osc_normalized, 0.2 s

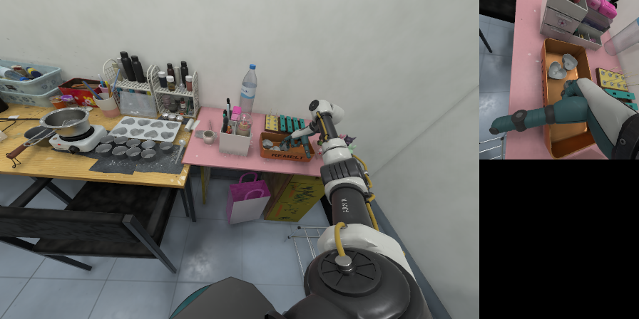R 412 -686 43, -29 -2 -96, 91 31 -28, 96, tips 95 -23 82, 20 42 63, 2 134 117, -12 101 123, -21 37 55. Base. Head -38 36. Camera 167 -60 543, 49 -49 -72, -60 -79 13

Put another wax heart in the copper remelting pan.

[-0.001, -0.001, -0.009, 0.000, 0.000, 0.000, -0.99, 0.000, 0.000, 0.000, 0.000, 0.000, 0.000, 0.010, 0.008, -0.008, 0.000, 0.000, 0.000, 0.000, 0.000, 0.000, 0.000, 0.000, 0.000, 0.000, 0.000]
